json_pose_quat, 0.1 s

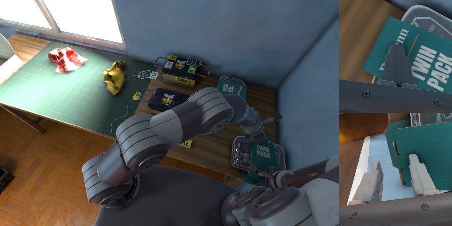R 212 -312 84, 20 -1 -98, 98 -7 20, 42. L 396 -312 98, 15 -58 -80, -97 -25 0, 0. Base. Camera 9 14 776, 53 13 -84, 23 -97 0
{"right": {"position": [0.212, -0.312, 0.084], "rotation": [0.069, 0.727, 0.679, 0.069], "gripper": 0.042}, "left": {"position": [0.396, -0.312, 0.098], "rotation": [0.191, 0.749, -0.584, 0.248], "gripper": 0.000}, "base": [0.000, 0.000, 0.000]}

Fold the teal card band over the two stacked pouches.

{"right": {"position": [0.208, -0.312, 0.084], "rotation": [0.068, 0.725, 0.682, 0.070]}, "left": {"position": [0.387, -0.311, 0.097], "rotation": [0.191, 0.749, -0.584, 0.247]}}
